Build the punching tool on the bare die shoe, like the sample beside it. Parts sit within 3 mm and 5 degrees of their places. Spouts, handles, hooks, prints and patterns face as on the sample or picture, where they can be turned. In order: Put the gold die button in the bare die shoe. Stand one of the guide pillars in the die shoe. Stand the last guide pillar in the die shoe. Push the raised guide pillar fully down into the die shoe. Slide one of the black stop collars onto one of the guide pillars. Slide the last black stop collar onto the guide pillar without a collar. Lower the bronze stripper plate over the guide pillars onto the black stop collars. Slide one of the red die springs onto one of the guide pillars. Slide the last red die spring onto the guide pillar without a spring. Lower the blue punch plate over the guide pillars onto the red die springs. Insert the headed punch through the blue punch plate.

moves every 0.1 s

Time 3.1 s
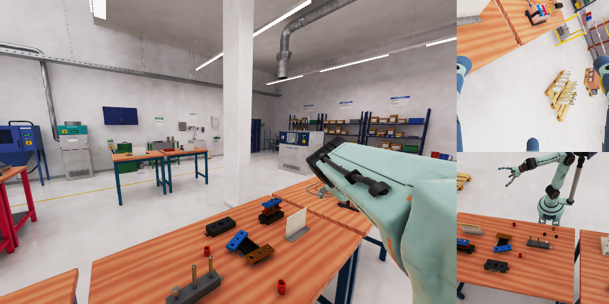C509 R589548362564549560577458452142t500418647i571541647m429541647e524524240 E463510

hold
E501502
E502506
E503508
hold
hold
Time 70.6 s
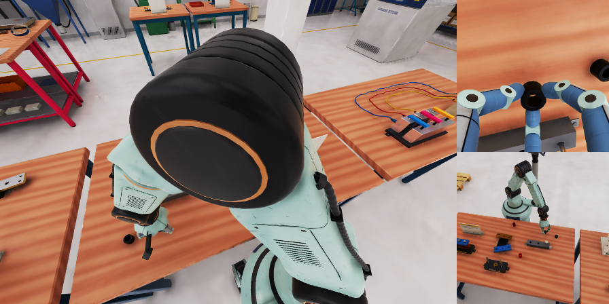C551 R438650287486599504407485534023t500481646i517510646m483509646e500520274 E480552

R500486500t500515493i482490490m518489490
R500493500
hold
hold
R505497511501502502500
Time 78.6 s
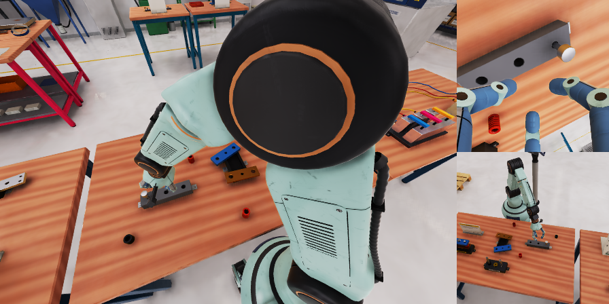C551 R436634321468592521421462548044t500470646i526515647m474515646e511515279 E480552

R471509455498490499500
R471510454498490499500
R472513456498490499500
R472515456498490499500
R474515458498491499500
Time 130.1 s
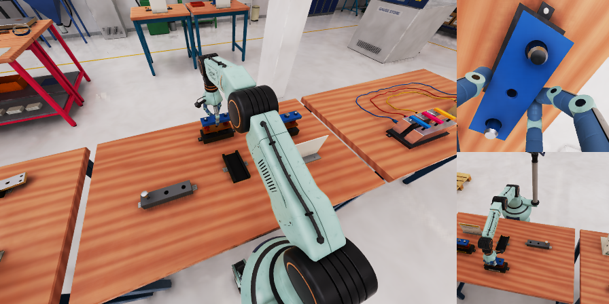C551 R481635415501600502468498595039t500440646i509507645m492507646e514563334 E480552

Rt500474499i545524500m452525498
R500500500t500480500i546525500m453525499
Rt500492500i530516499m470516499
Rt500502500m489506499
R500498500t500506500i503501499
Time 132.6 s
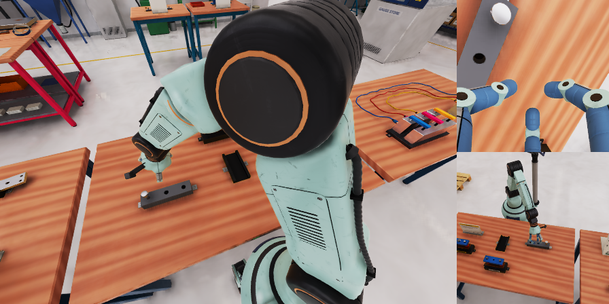C551 R431630334466591525473465590034t500471646i520512645m480511645e510517283 E480552

R474506458494499500500t500517494i483490492m518490491
R475505459493499498500t500500501i503502501m497502501
R480504468494499497500
R486503478496499498500i512507505
R493502489498499499500m494504502
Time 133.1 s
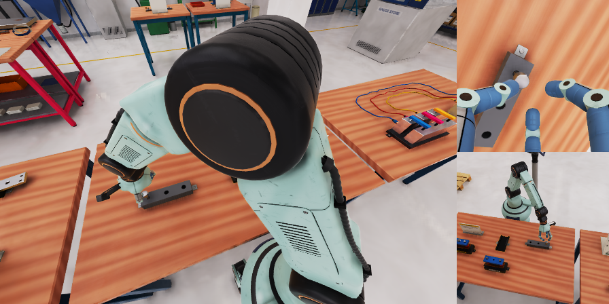C551 R419633315469594516471475592036t500473647i522513646m478513646e503520279 E480552

Rt500499500
R500500500
R500500500
hold
R500503500498500497500
R499507501497500493500
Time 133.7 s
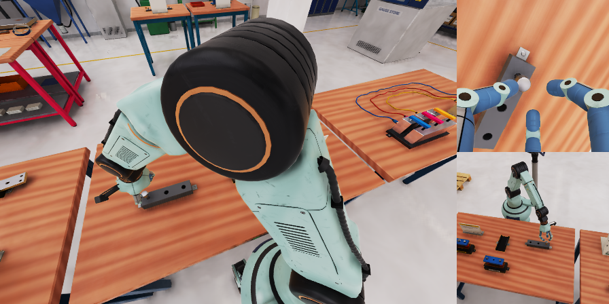C551 R419634314471595514470477592038t500473647i523513646m477514646e502520280 E480552

R498512501495500490500
R498516501494500487500
R498516501493500486500
R498515500493500487500
R498512500495500490500
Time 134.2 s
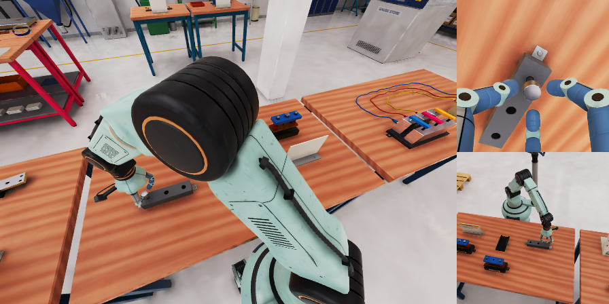C551 R419641314491599504467493594038t500473647i523513646m477514646e491530285 E480552

R499509501497500493500t500505500i496498500m504498500
R500505500499500496500t500512500i490494500m510494500
R500502500t500512500i490494500m510494500
Rt500507497i492495496m508495496
Rt500516491i479488487m521488487
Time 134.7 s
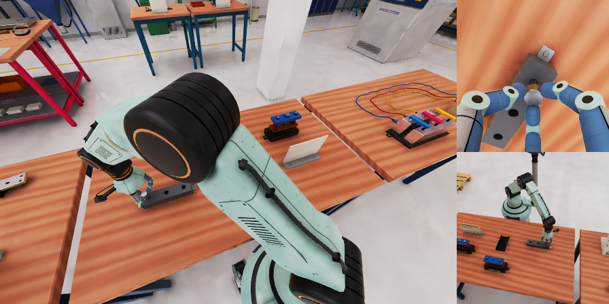C551 R419644314500600500466500594021t500483647i516509647m484510647e487534286 E480552

Rt500526484i468482475m532481475
Rt500528482i466481472m534480472
R500500500
hold
R500499500
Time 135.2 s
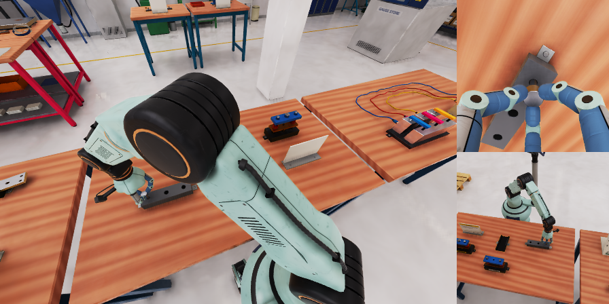C551 R419644314500600500466500594017t500485645i514508645m485509645e487534286 E480552

R500497500
R500492500
R500485500
R500478500
R501472500
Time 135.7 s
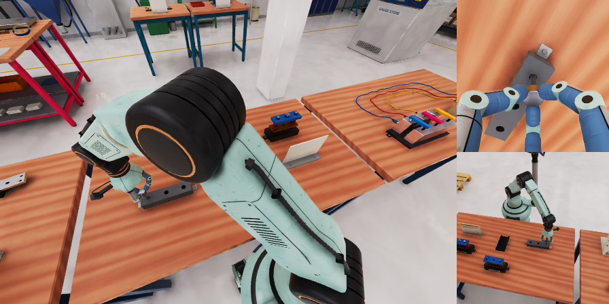C551 R419638314500600500466500594017t500485645i514508645m485509645e489531285 E480552

R501471500
R500477500
R499486500
R500494500
hold
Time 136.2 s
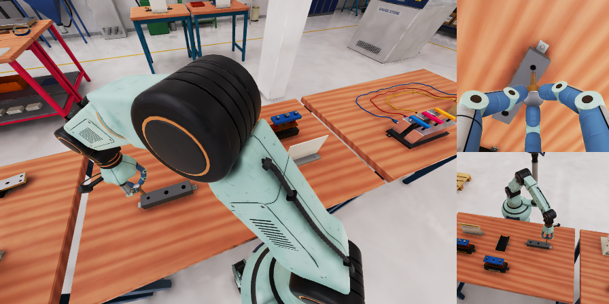C551 R419628314500600500466500594017t500485645i514508645m485509645e492528283 E480552

R500500500
hold
R503499504501500501500
R510496513502500504500
R518493524505500508500
R525490534507500511500
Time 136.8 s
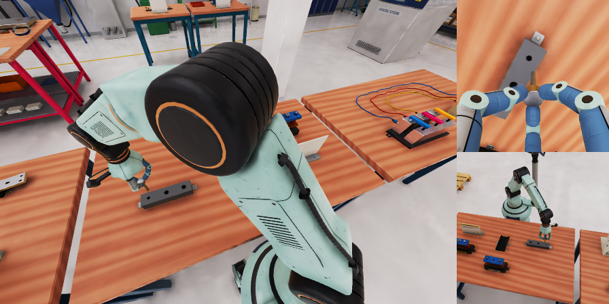C551 R423627320494600504467494594017t500485645i514508645m485509645e498524284 E480552

R529489539509500512500
R530489541511500512500
R531488543512500511500
R530488542511501509500t500526483i466482473
R530488542510501506500
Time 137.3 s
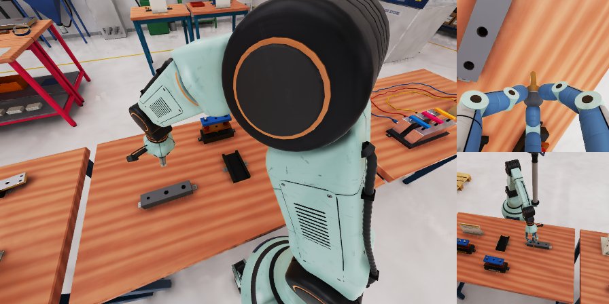C551 R439620344473593523471469591017t500485645i514508645m485509645e515516284 E480552

R530488542509501503500
R529488543507501500500
R529488544505501498500
R529489543502501496500
R529488543500501495500
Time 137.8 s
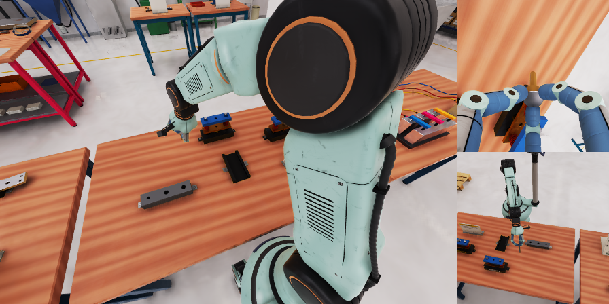C551 R453614365472590533472460587016t500485645i514508645m485509645e522515288 E480552

R528488544498501493500
R528488545494501491500
R527489544490501490500
R527490545488501490500
R527494544488500490500
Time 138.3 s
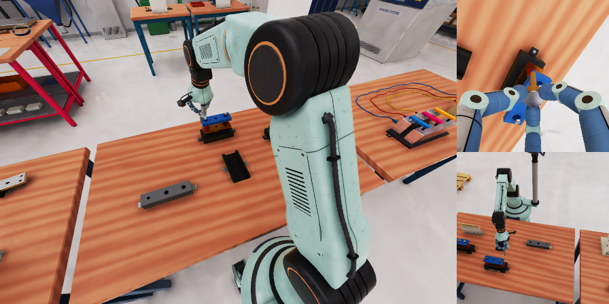C551 R470608390487597521468475591016t500485645i514508645m485509645e520525306 E480552

R527500543488500491500
R523503538489500493500
R517504529491500495500
R510503516495500497500
R504502506
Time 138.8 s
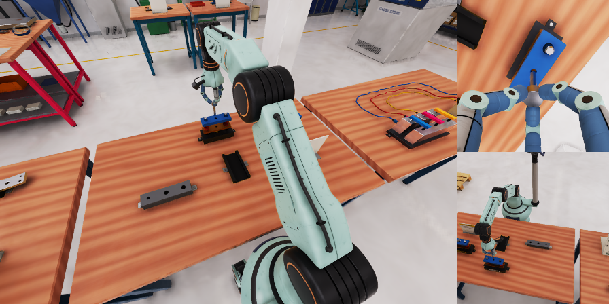C551 R483609408500600501466499594016t500485645i514508645m485509645e517550327 E480552

R501499501
hold
hold
hold
R499500500
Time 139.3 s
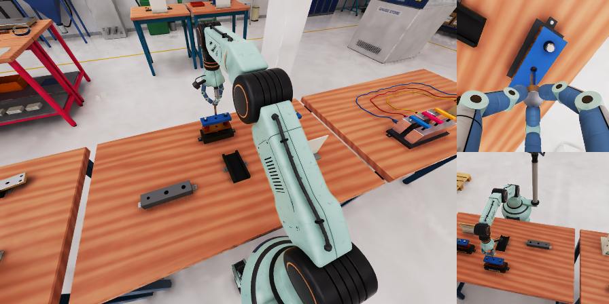C551 R483609409500600500466500594016t500485645i514508645m485509645e517550328 E480552

hold
hold
R500499500
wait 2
R500506501499500500500
R500513502
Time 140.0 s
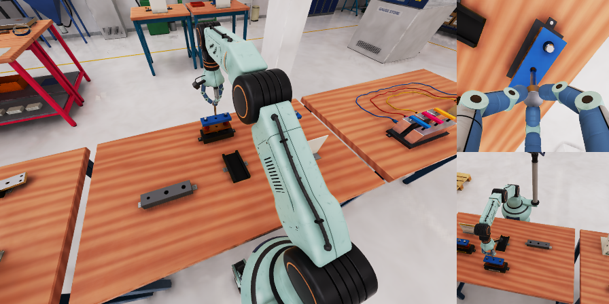C551 R483610409500600500466500594016t500485645i514508645m485509645e516551329 E480552

R500513502499500500500
R500511500
R500512500
R499514500t500526484i466483472m534480471
R500519500
